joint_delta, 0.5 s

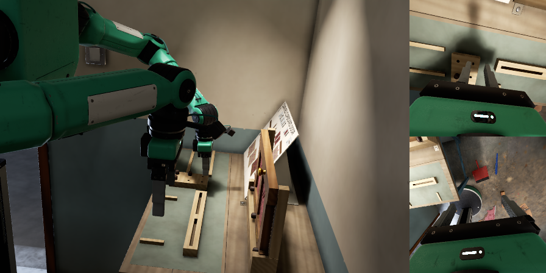R joints 83 64 -86 122 -94 89 -122, 479 -299 1139, 0 0 -100, 0 -100 0, 110. L joints 58 59 -93 99 63 -60 -133, 525 367 880, 9 0 -100, 0 -100 0, 32. Torso joints 817. Base. Camera 585 -981 1519, -5 93 -35, 99 8 7

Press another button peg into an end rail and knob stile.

L505476489367726323314500 B500500500
